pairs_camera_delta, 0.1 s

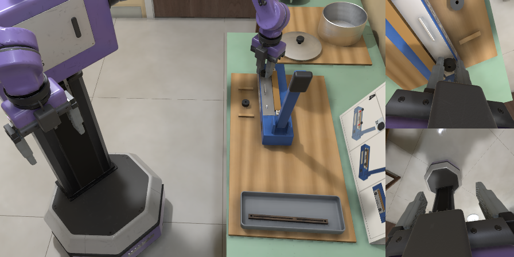R -264 23 744, 3 63 78, -74 54 -41, 94. L 232 -185 1259, 3 63 78, -74 -51 44, 23. Base. Camera 957, -3 -63 -78

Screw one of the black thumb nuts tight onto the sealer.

L: position x=+0 y=+0 z=+0 rotation rx=+0.0 ry=-0.1 rz=-0.1 grip=+15 | base forward=+0 left=+0 turn_left=+0.0
